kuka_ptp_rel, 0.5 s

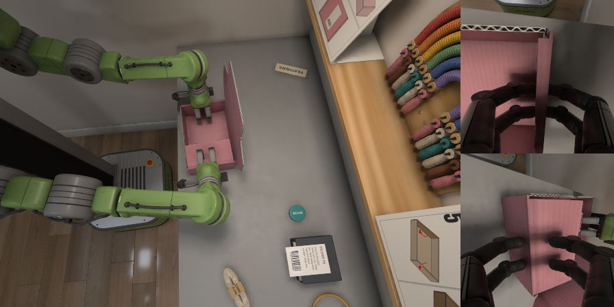R joints 11 -2 70 25 87 -125 -54, 540 -120 73, -1 68 -73, -2 73 68, 31, tips 18 -24 131, 18 23 130, -18 24 130, -18 -24 131. L joints -11 -4 70 30 40 -118 -37, 538 107 21, 0 0 -100, -3 100 0, 5, tips 18 13 130, 18 -8 128, -18 -8 128, -18 13 130. Torso joints 653. Base. Camera 595 -368 799, 3 35 -94, 99 -14 -2

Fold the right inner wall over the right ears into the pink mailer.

R: PTP_REL {A1 -8.95, A2 -3.39, A3 2.63, A4 6.12, A5 -19.29, A6 2.29, A7 6.17}
R: GRIP(33.0)
R: SET_index({index_x 0.0, index_y 0.9, index_z 0.7})
L: PTP_REL {A1 0.02, A2 0.14, A3 -0.10, A4 -0.07, A5 0.00, A6 0.02, A7 -0.03}
L: GRIP(0.0)
